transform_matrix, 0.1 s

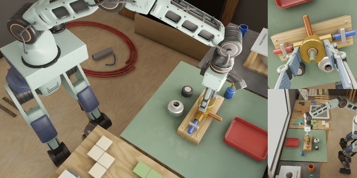R 588 341 116, 0 0 -100, 22 -98 0, 54. Base. Camera 800 -220 851, -46 43 -78, 68 73 0
matrix: 0.976 0.216 0.001 0.588 0.216 -0.976 0.003 0.341 0.002 -0.002 -1.000 0.116; gripper: 0.054
base: 0.000 0.000 0.000

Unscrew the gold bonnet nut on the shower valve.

matrix: 0.976 0.216 0.001 0.587 0.216 -0.976 0.002 0.341 0.002 -0.002 -1.000 0.117; gripper: 0.066
